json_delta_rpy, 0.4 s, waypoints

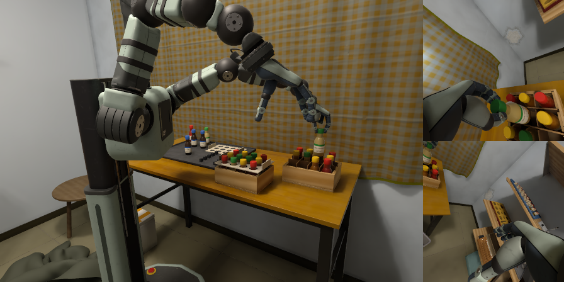R 470 -308 379, 0 0 -100, 100 0 0, 81, tips 13 -10 103, 18 89 104, 3 90 105, -11 90 102. L 715 207 224, -1 -1 -100, -97 -25 1, 20, tips 13 -22 104, 20 -55 105, 5 -55 105, -8 -36 47. Base. Camera 377 -825 472, -11 96 -27, 99 10 -4

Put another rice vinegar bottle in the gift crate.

{"right": {"position": {"x": 0.3, "y": 0.2, "z": 0.0}, "rotation": {"roll": -0.1, "pitch": 0.0, "yaw": 0.0}}, "left": {"position": {"x": -0.9, "y": 1.2, "z": -52.7}, "rotation": {"roll": -0.1, "pitch": 0.0, "yaw": 0.0}, "grip": 0.07, "thumb": {"thumb_x": 0.0, "thumb_y": -13.0, "thumb_z": -4.0}, "index": {"index_x": -0.9, "index_y": 6.6, "index_z": -1.6}, "middle": {"middle_x": -0.2, "middle_y": 5.6, "middle_z": -2.3}, "ring": {"ring_x": 0.0, "ring_y": 0.4, "ring_z": 0.4}}}
